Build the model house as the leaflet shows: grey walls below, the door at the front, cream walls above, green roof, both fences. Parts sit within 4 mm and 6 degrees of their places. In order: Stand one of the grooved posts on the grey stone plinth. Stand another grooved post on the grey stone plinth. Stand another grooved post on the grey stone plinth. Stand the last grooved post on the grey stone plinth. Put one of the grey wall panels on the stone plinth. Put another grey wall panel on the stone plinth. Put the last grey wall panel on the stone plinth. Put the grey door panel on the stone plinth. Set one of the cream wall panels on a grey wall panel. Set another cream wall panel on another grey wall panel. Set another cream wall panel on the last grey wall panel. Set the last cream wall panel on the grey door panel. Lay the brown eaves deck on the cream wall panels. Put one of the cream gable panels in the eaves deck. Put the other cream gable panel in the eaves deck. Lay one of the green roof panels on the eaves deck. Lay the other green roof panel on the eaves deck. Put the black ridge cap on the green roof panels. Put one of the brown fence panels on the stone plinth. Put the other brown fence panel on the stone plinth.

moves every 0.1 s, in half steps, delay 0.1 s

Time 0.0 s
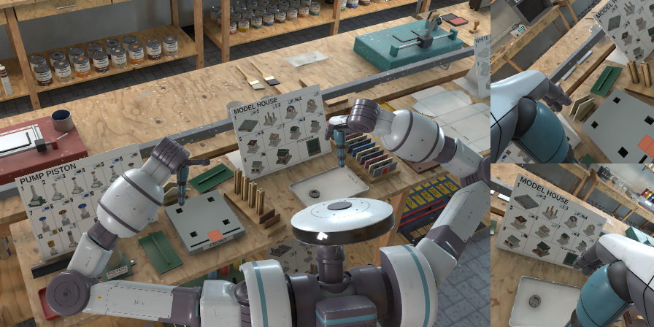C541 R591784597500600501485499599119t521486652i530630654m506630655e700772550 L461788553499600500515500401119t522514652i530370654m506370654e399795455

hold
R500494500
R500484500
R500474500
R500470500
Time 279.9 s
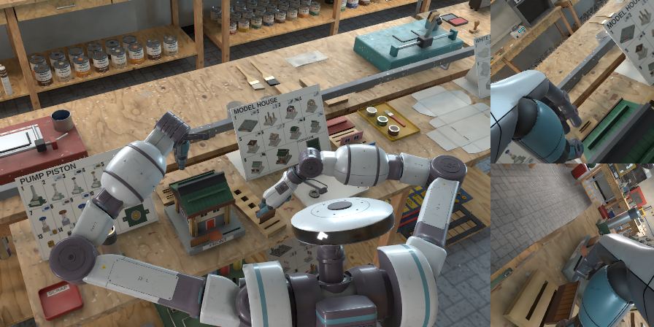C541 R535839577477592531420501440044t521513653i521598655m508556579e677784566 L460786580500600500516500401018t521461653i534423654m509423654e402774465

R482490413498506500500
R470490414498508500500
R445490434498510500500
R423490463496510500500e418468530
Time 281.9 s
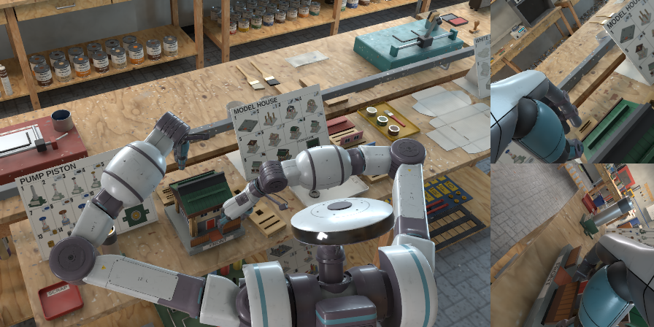C541 R502841565481593532412498452044t521513653i521598655m508556579e645779577 L460786579500600500516500401018t521461653i534423654m509423654e402775465

R500508500
R500508500
R500508500
R500508500
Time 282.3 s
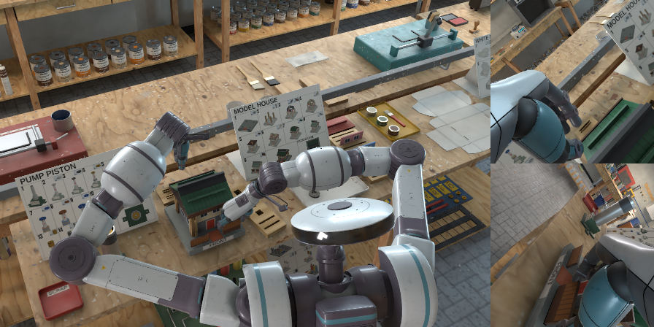C541 R502843564481593532412499452044t521513653i521598655m508556579e645780577 L460786579500600500516500401018t521461653i534423654m509423654e402775465

R500508500
hold
hold
hold
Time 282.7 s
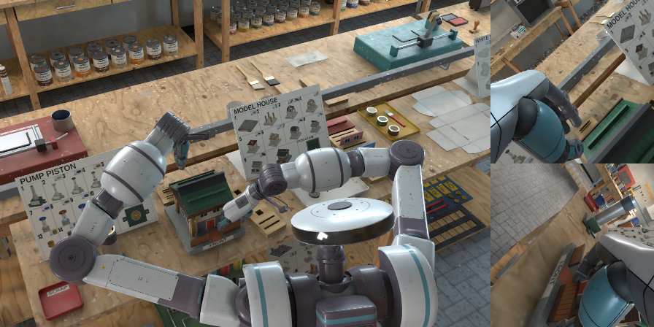C541 R502844564481593532412498452044t521513653i521598655m508556579e645781577 L460786579500600500516500401018t521461653i534423654m509423654e402775465

R500508500502500500500
R500518500504500500500
R500518498
R500512498502500502500
Re504498500
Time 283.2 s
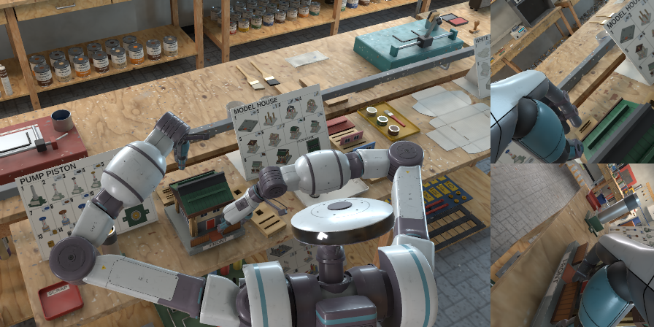C541 R502847564481592533412499452044t521513653i521598655m508556579e645783577 L460786579500600500516500401018t521461653i534423654m509423654e402775465

hold
hold
hold
R500502502t501509500i501490499
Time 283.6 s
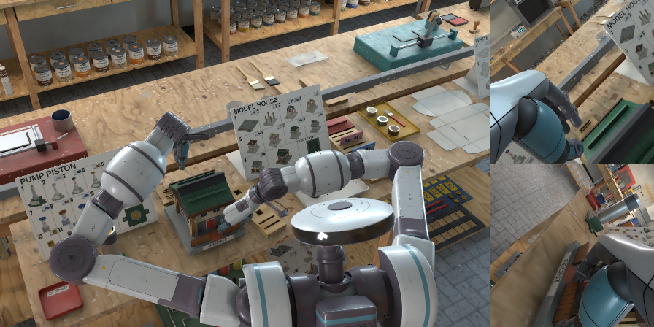C541 R502847564481592534412499452044t521513653i521598655m508556579e645782577 L460786579500600500516500401018t521461653i534423654m509423654e402775465

Rt500503500i500497500
Rt500499500i500501500
hold
Rt500499500i500501500
Rt500499500
Rt500497500i500503500
